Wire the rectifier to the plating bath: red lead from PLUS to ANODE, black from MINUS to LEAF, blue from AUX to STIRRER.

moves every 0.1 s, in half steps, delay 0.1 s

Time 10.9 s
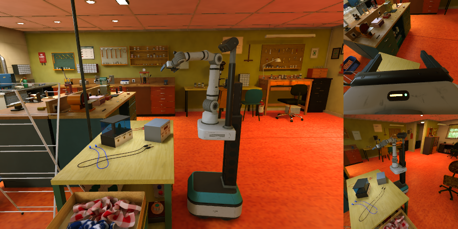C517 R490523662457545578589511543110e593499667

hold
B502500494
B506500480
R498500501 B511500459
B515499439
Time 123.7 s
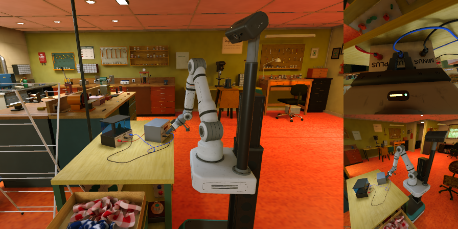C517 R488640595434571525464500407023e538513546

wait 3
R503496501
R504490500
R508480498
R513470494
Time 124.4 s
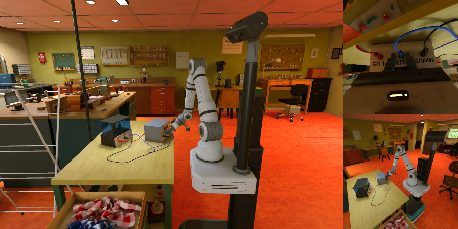C517 R489639595434571525464500407028e538513545

R522458490
R530444489
R540432486
R545424484
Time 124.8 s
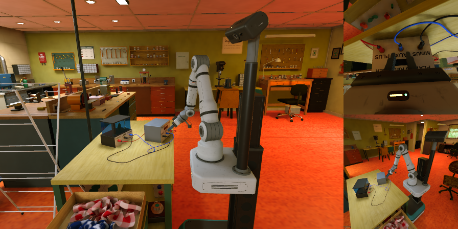C517 R493631594434571525464500407028e543508537

R546426481
R544430482
R539440484
R533452489
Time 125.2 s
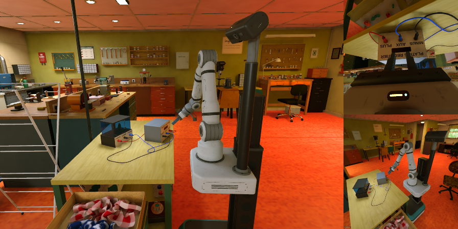C517 R502617590434571525464500407028e549502519

R521468493
R512480497
R505490498
hold
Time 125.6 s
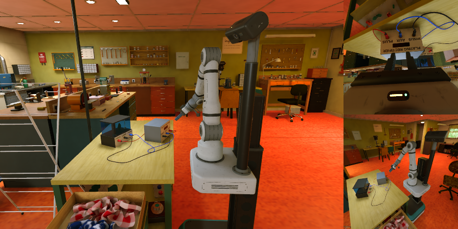C517 R507609588434571525464500407028e552500510

hold
hold
R500500500500500500537
hold
hold
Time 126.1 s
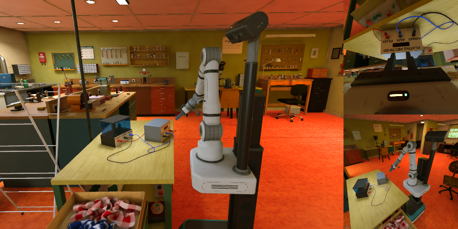C517 R507609588434571525464500407029e552500510

hold
hold
hold
hold
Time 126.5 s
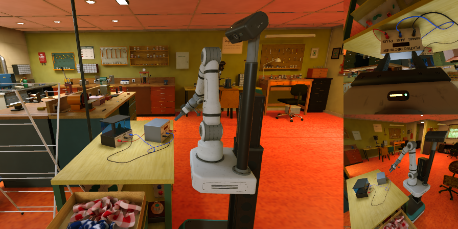C517 R507609588434571525464500407065e552500510

hold
hold
hold
hold
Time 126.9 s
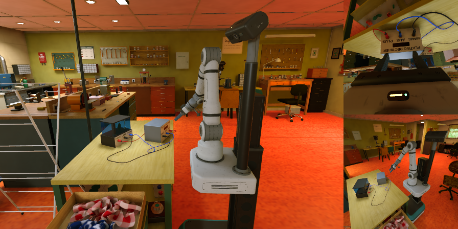C517 R507609588434571525464500407065e552500510

hold
hold
hold
hold
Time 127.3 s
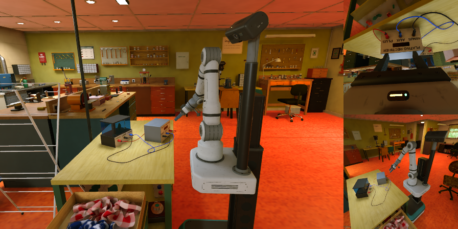C517 R507609588434571525464500407065e552500510

done
